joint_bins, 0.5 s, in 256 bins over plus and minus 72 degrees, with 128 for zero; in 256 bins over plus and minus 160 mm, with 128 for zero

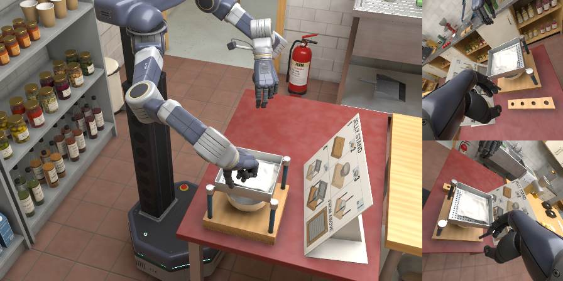R joints 53 87 -69 28 107 -103 -97, 535 -468 303, 0 0 -100, 24 97 0, 25, tips 15 27 124, 23 67 125, 6 67 126, -10 40 67, -21 39 60. L joints 5 60 -55 100 48 -90 17, 432 -90 302, 0 0 -100, -58 82 0, 25, tips 15 -27 124, 23 -66 126, 6 -67 125, -10 -41 66, -22 -39 60. Torso joints 731. Base. Camera 916 -1296 1205, -37 67 -64, 88 48 0

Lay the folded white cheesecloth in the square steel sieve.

done
